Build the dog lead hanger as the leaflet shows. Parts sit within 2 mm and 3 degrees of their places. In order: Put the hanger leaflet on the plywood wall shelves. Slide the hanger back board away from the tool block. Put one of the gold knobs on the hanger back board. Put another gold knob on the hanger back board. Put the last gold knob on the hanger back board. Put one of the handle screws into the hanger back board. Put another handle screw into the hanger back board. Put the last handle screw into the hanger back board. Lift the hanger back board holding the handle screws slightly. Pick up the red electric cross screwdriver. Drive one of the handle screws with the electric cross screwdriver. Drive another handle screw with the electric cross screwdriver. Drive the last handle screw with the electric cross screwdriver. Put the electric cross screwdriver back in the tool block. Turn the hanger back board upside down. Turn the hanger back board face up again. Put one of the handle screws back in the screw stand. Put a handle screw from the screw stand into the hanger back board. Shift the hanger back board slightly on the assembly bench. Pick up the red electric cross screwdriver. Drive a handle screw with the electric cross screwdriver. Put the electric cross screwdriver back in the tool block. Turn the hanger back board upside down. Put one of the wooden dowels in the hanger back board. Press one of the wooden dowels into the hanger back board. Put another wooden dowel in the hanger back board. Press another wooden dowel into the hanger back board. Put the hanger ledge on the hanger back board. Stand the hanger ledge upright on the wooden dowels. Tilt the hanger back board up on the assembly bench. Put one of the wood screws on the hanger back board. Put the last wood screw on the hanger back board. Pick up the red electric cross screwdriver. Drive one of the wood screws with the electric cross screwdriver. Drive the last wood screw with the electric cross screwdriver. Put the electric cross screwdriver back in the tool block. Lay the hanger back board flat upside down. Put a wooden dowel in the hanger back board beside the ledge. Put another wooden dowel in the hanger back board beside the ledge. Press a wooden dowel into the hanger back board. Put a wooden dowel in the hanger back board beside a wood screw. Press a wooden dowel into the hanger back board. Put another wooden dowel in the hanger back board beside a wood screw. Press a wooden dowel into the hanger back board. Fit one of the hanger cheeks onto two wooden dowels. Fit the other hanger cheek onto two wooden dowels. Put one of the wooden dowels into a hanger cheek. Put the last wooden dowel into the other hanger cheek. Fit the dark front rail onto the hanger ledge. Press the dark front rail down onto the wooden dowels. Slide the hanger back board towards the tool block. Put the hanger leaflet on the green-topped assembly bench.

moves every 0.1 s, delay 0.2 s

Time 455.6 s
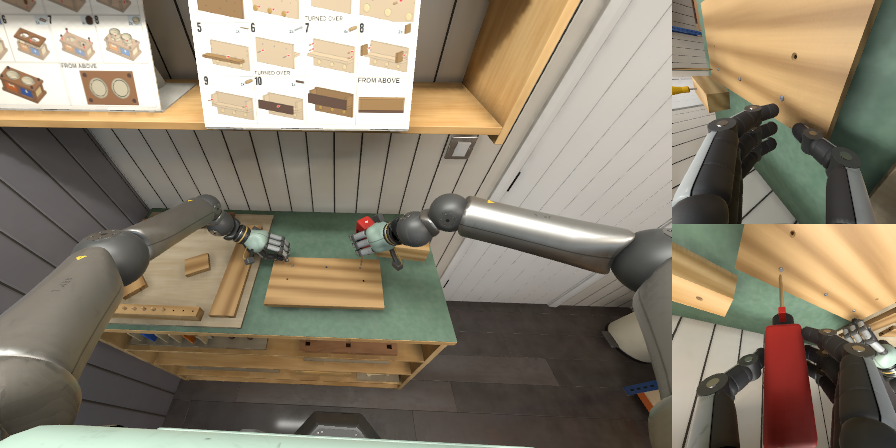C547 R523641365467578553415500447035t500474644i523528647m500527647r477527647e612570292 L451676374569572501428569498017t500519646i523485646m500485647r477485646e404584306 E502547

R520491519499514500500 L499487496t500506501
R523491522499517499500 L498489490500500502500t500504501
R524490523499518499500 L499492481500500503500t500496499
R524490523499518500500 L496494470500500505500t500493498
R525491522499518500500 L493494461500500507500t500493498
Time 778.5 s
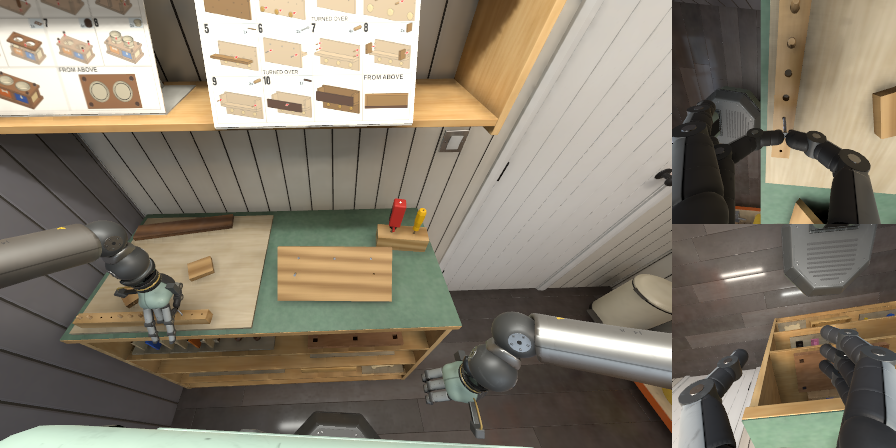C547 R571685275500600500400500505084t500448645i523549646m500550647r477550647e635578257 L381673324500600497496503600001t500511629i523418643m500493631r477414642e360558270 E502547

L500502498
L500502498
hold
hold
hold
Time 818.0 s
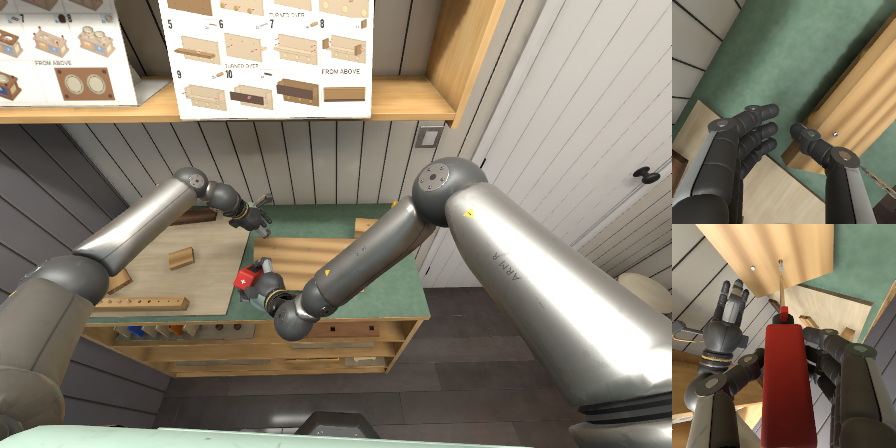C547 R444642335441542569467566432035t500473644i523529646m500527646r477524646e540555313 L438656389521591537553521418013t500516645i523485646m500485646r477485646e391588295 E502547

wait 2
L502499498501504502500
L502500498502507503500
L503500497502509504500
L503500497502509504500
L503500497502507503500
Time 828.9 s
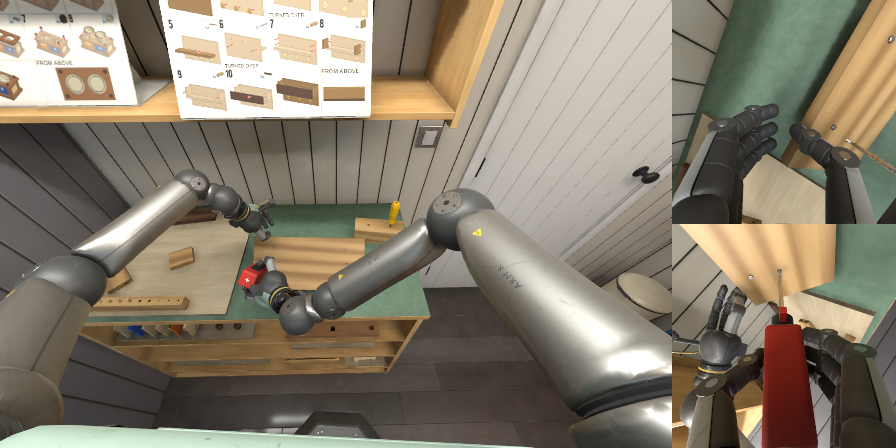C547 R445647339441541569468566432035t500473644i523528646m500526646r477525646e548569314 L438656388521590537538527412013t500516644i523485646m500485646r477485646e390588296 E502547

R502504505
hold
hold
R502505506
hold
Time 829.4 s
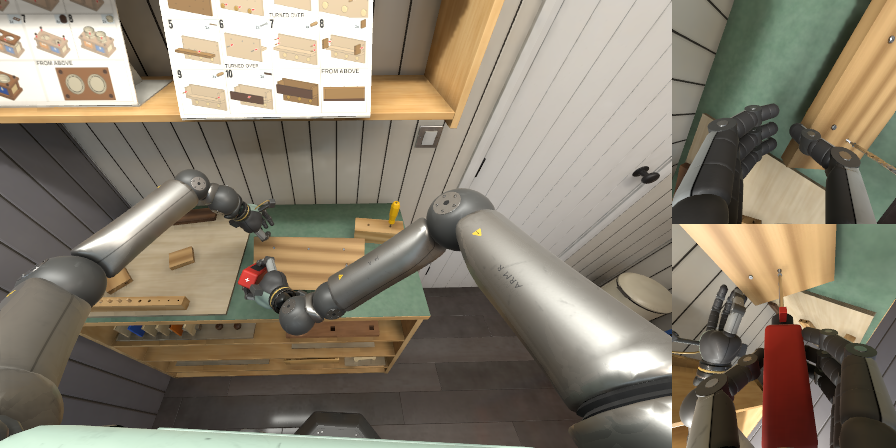C547 R445647339441541569468566432035t500473644i523528646m500526646r477525646e548569314 L438656388521590537538527412013t500516644i523485646m500485646r477485646e390588296 E502547

Rt500540479i500478494m500476492r500477492
R502505507
hold
hold
R503506506
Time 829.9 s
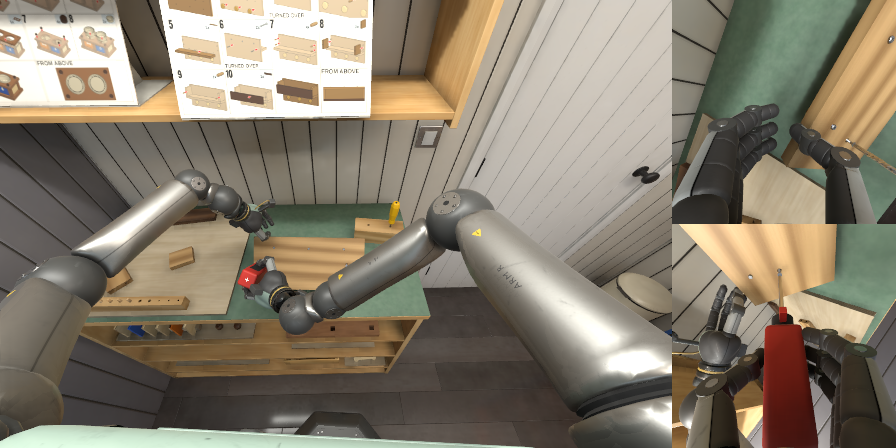C547 R444647340440541569468566432035t500474644i523528646m500526646r477525646e548569314 L438656388521590537538528412013t500516644i523485646m500485646r477485646e390588296 E502547

hold
hold
R502505507
hold
Lt500513503
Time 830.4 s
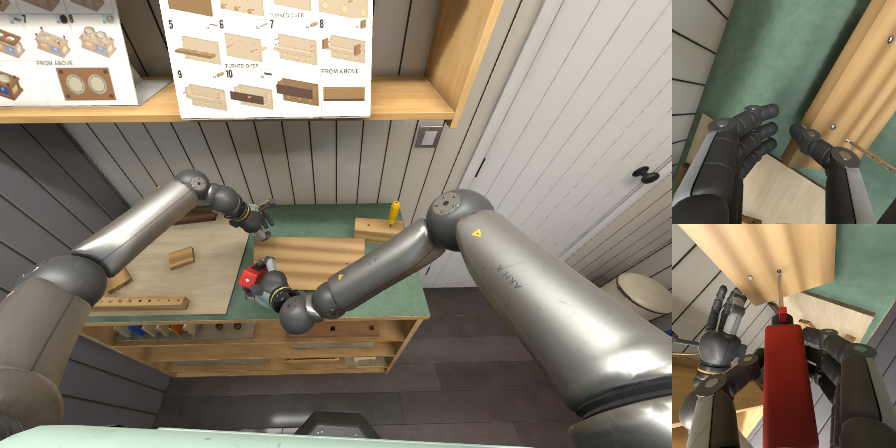C547 R444648340440541569468566432035t500474644i523528646m500526646r477525646e548569314 L438656388521590537538528412013t500516644i523485646m500485646r477485646e390588296 E502547

hold
hold
hold
hold
R503505506
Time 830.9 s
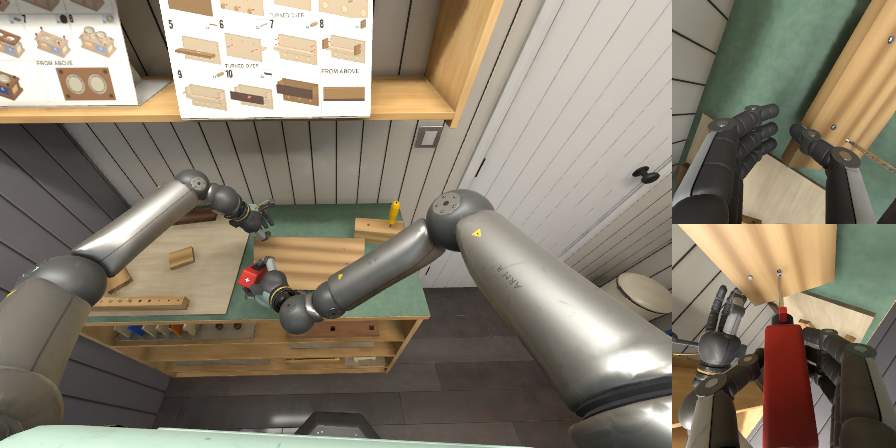C547 R444648340440541569468566432035t500474644i523528646m500526646r477525646e548569314 L438656388521590537538527412013t500516644i523485646m500485646r477485646e390588296 E502547

hold
hold
R502505507
hold
Lt500513504
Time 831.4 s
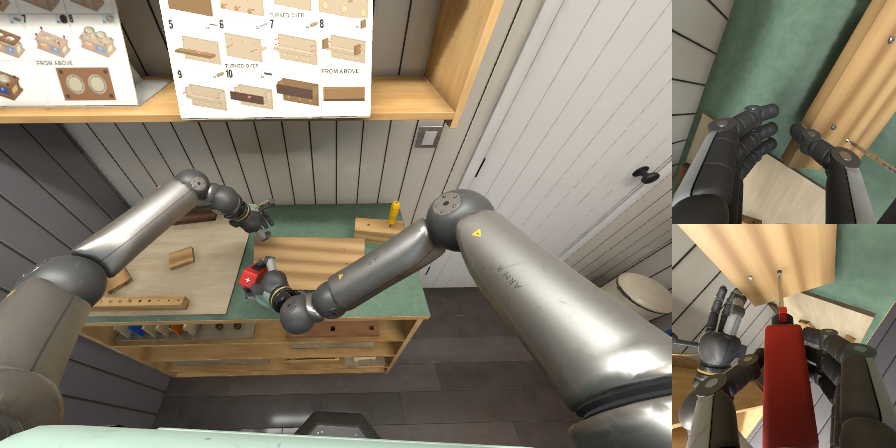C547 R445648340440541569468566432035t500474644i523528646m500526646r477525646e548569314 L438656388521590537538528412013t500516644i523485646m500485646r477485646e390588296 E502547

hold
hold
R503506506 Lt500512503
Lt500512503
hold
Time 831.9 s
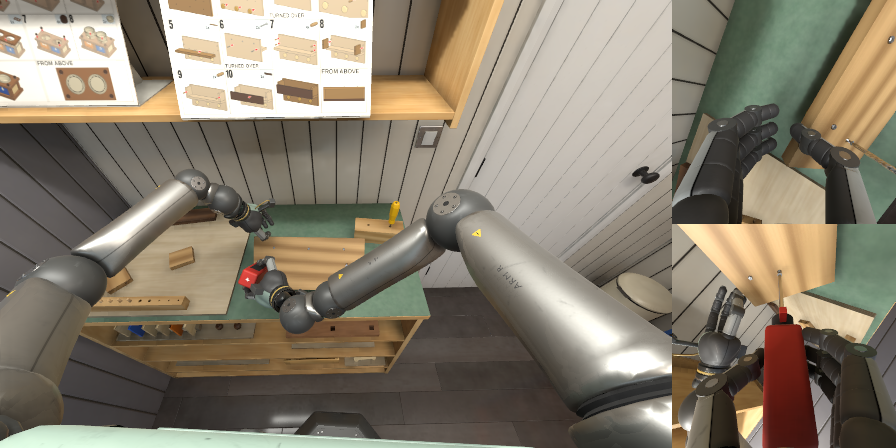C547 R444648340440541569468566432035t500474644i523528646m500526646r477525646e548569314 L438656388521590537538528412013t500516645i523485646m500485646r477485646e390588296 E502547

hold
R502505507
hold
hold
hold
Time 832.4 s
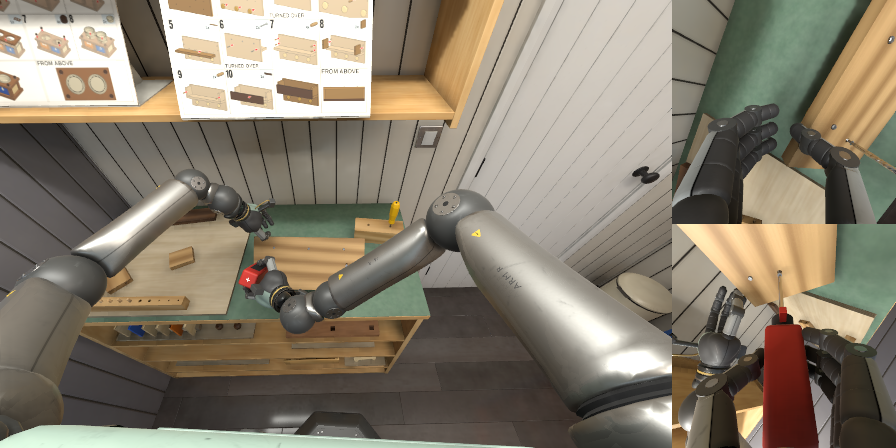C547 R445648340440541569468566432035t500474644i523528646m500526646r477525646e548569314 L438656388521590537538528412013t500516645i523485646m500485646r477485646e390588296 E502547

hold
hold
R503506506
hold
Lt500511502
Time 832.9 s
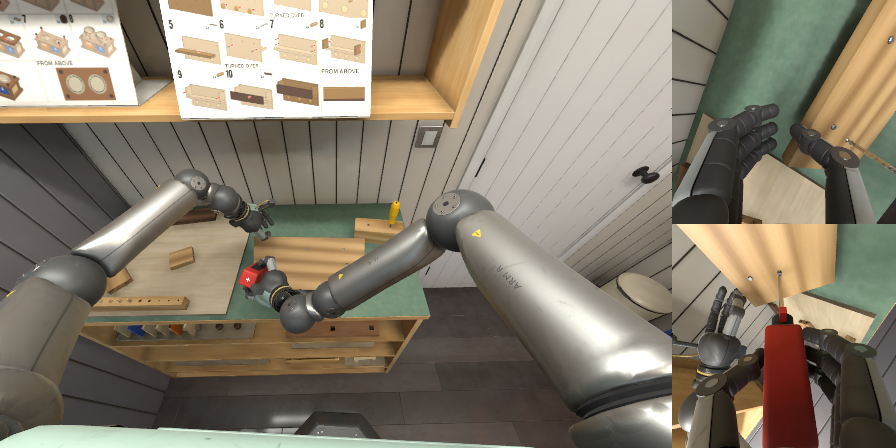C547 R445648341440541569468566432035t500474644i523528646m500526646r477525646e548569314 L438656388521590537538528412013t500516645i523485646m500485646r477485646e390588296 E502547

R502505507
hold
Lt500512503
hold
R503506507
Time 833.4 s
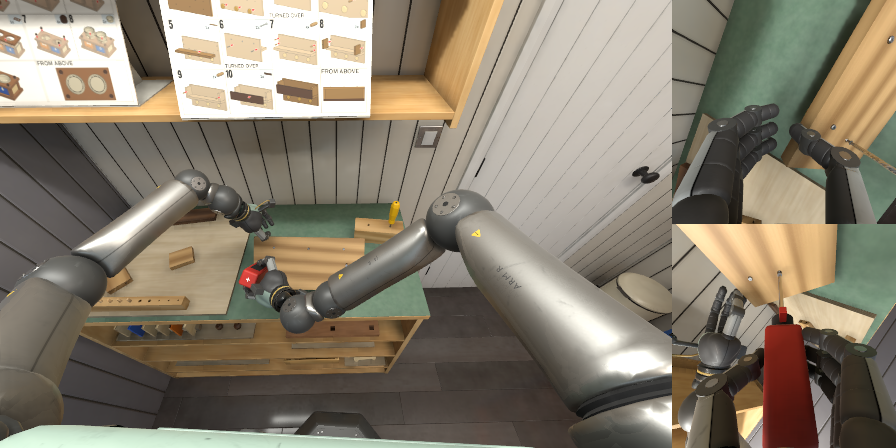C547 R444648341440541569468566432035t500474644i523528646m500526646r477525646e548569314 L438656388521590537538528412013t500515644i523485646m500485646r477485646e390588296 E502547

hold
hold
hold
hold
Lt500513503
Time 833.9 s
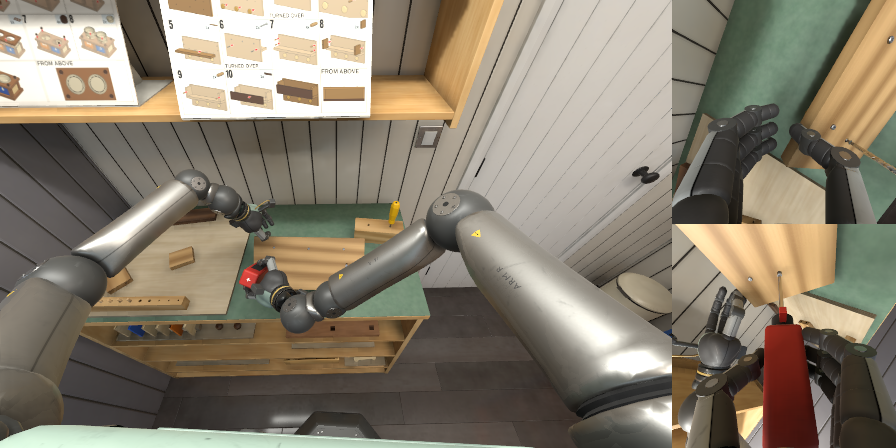C547 R445648341440541569468566432035t500474644i523528646m500526646r477525646e548569314 L438656388521590537538528412013t500515644i523485646m500485646r477485646e390588296 E502547

R502506507
hold
hold
hold
hold
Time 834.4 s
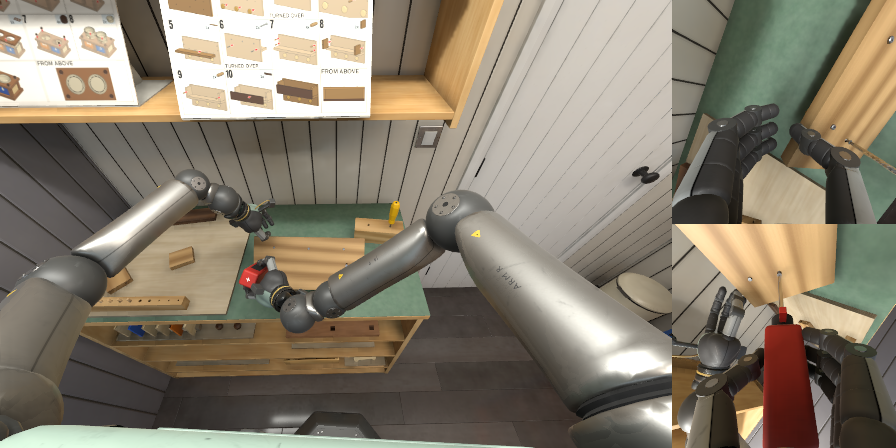C547 R444648341440541569468566432035t500474644i523528646m500526646r477525646e548569314 L438656388521590537538528412013t500516644i523485646m500485646r477485646e390588296 E502547

Re504509498
R503506507
R503506507e506512498
Re507513498 Lt500513503
Lt500513504
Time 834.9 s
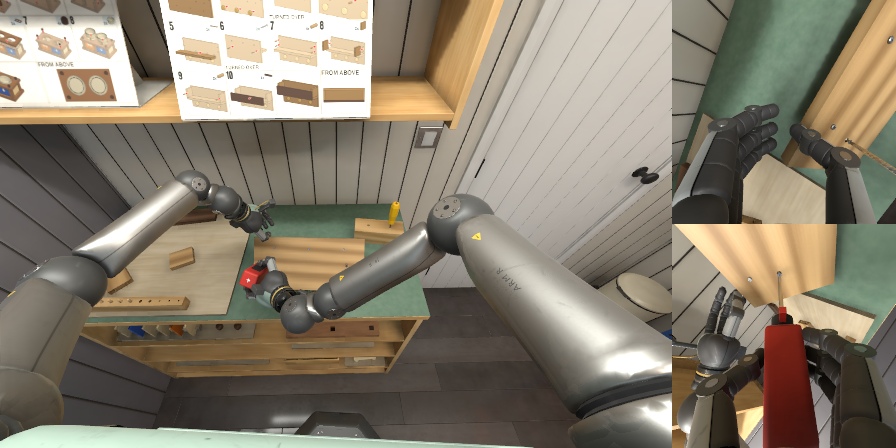C547 R445649341440541569468566432035t500474644i523528646m500526646r477525646e549571313 L438657388521590537538528412013t500516644i523485646m500485646r477485646e390588296 E502547

hold
R502506507
hold
R503506507
hold
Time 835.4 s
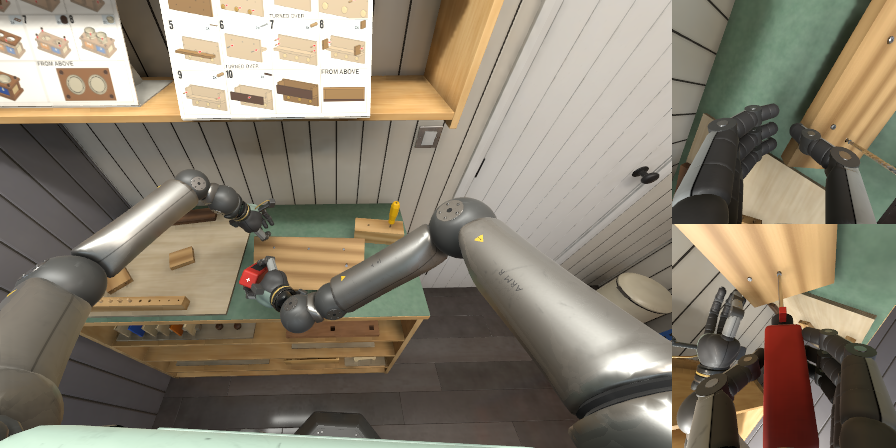C547 R444649341440541569468566432035t500474644i523528646m500526646r477525646e551573313 L438656388521590537538528412013t500516645i523485646m500485646r477485646e390588296 E502547

hold
hold
hold
R502506507
hold
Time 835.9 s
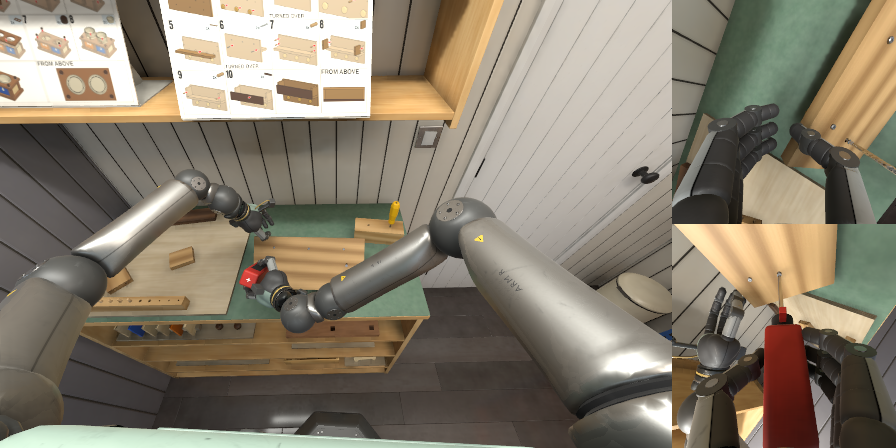C547 R445649341440541569468566432035t500474644i523528646m500526646r477525646e551573313 L438656388521590537538528412013t500516645i523485646m500485646r477485646e390588296 E502547

R503506508 Lt500513503
hold
hold
hold
R503507507
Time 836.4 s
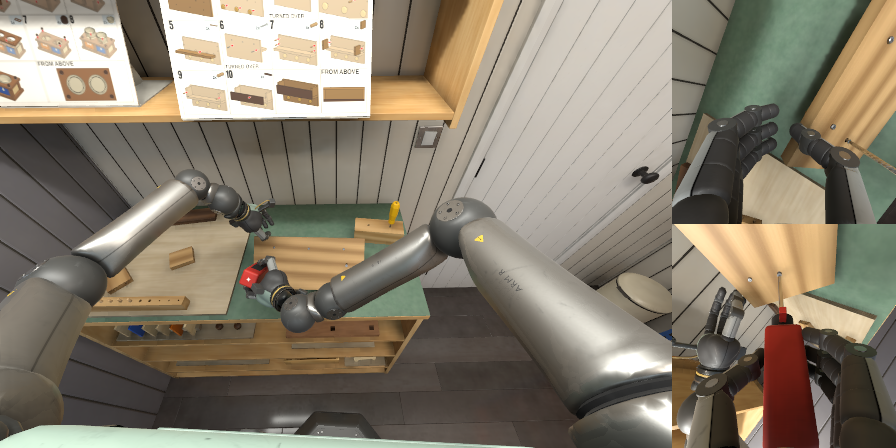C547 R445649341440541569468566432035t500474644i523528646m500526646r477525646e551573313 L438656389521590537538528412013t500516645i523485646m500485646r477485646e390588296 E502547

hold
hold
R502506508
hold
hold
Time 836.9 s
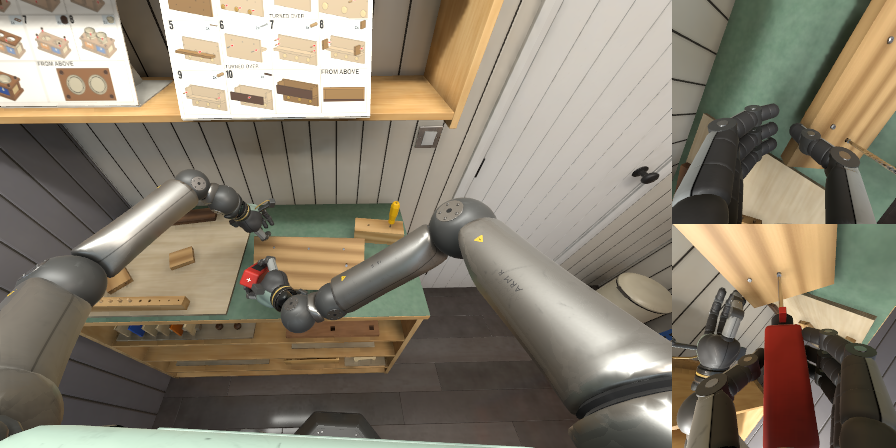C547 R445649341440541569468567432035t500474644i523528646m500526646r477525646e551573313 L438656389521590537538528412013t500516645i523485646m500485646r477485646e390588296 E502547

R503507508
hold
hold
hold
hold
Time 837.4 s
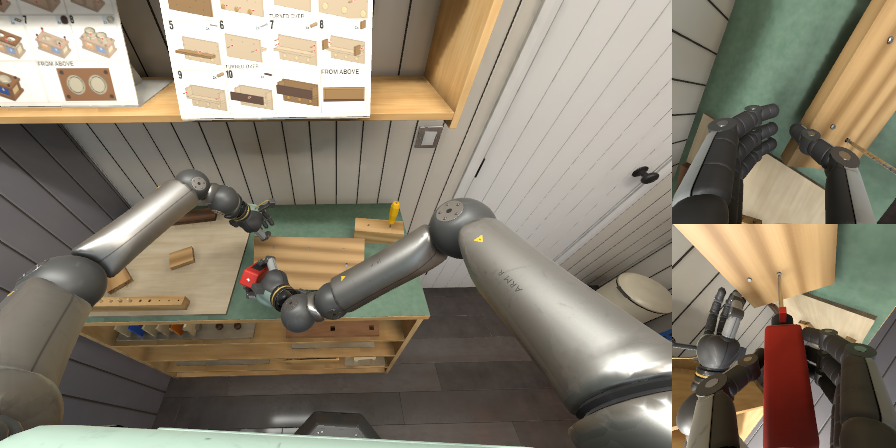C547 R444649342440541569468566432035t500474644i523528646m500526646r477525646e551573313 L438656389521590537538528412013t500516645i523485646m500485646r477485646e390588296 E502547

hold
hold
R503507508
hold
hold
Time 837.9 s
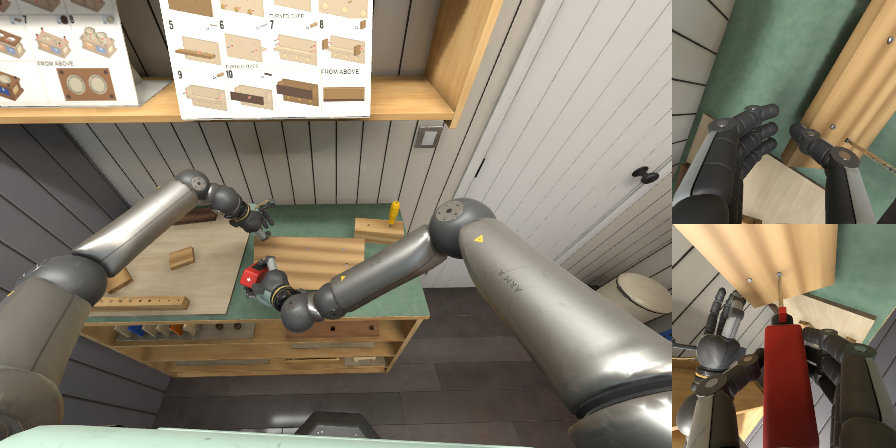C547 R445649342440541569468567432035t500474644i523528646m500526646r477525646e551573313 L438656389521590537538528412013t500516645i523485646m500485646r477485646e390588296 E502547

hold
Lt500514502
hold
hold
Lt500514503
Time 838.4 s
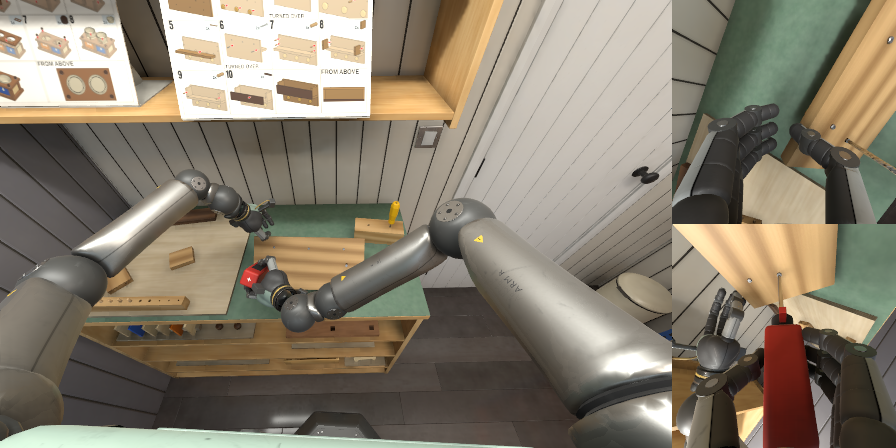C547 R445649342440541569468567432035t500474644i523528646m500526646r477525646e551573313 L438656389521590537538528412013t500516644i523485646m500485646r477485646e390588296 E502547

hold
hold
Lt500514504
hold
R503507508
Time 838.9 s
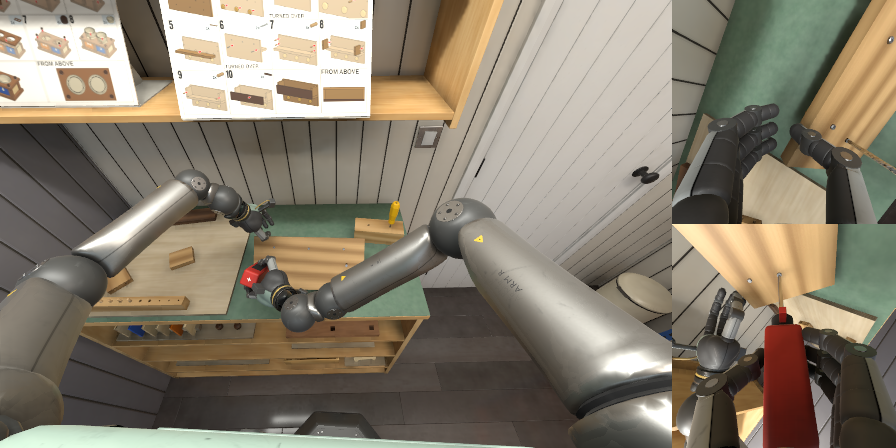C547 R445649342440541569468567432035t500474644i523528646m500526646r477525646e551573313 L438656389521590537538528412013t500516644i523485646m500485646r477485646e390588296 E502547

hold
hold
hold
Lt500513504
hold
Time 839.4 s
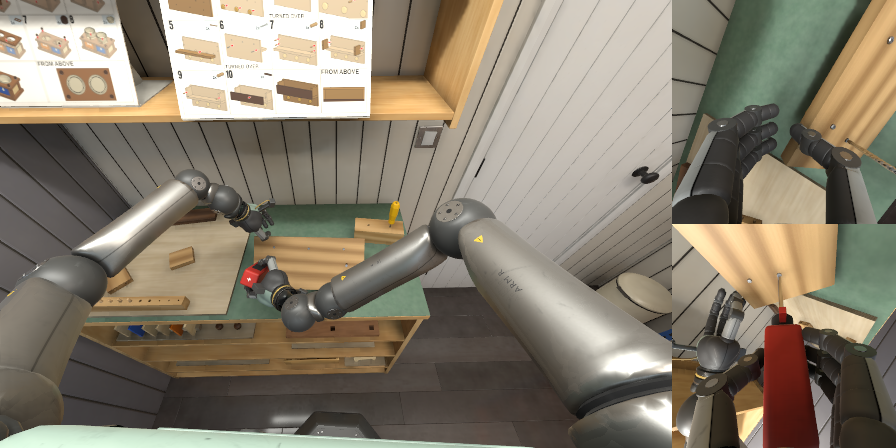C547 R445650342440541569468567432035t500474644i523528646m500526646r477525646e551573313 L438656389521590537538528412013t500516644i523485646m500485646r477485646e390588296 E502547

hold
R502507508
hold
R503507508 Lt500514504
hold
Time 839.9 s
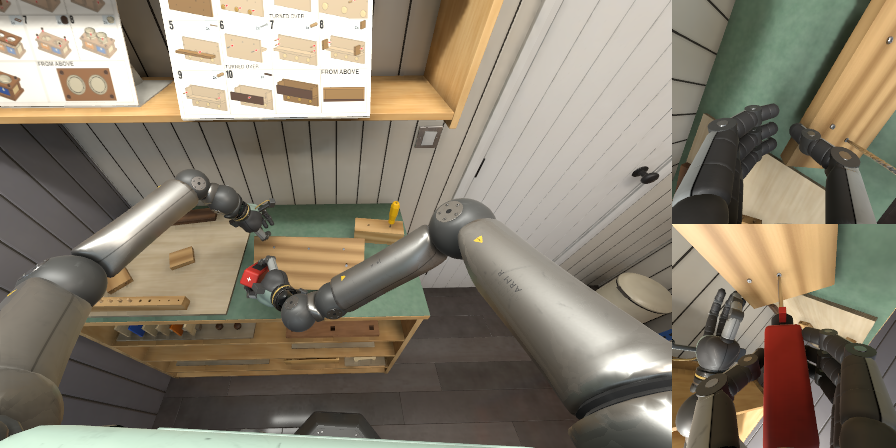C547 R445650342440541569468567432035t500474644i523528646m500526646r477525646e550573313 L438656389521590537538528412013t500516644i523485646m500485646r477485646e390588296 E502547

R503507508
hold
hold
hold
R503507508
